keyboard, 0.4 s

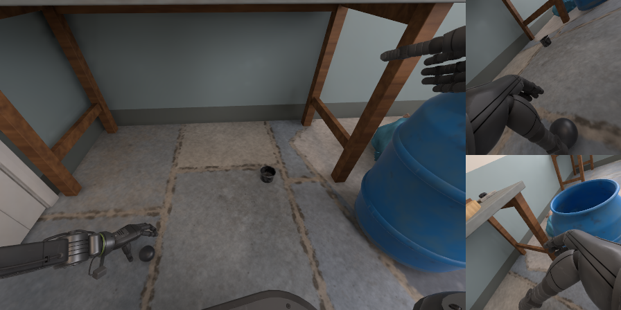R 256 93 298, -36 46 81, 93 21 29, 81, tips 13 -10 103, 18 89 104, 3 90 105, -11 90 102, -24 88 86. L -291 656 268, 20 98 4, -60 15 -79, 81, tips 12 11 103, 18 -87 105, 3 -89 106, -11 -90 102, -23 -88 86. Base. Head -14 43. Camera 741, 0 68 73, 100 0 0

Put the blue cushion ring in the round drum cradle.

-
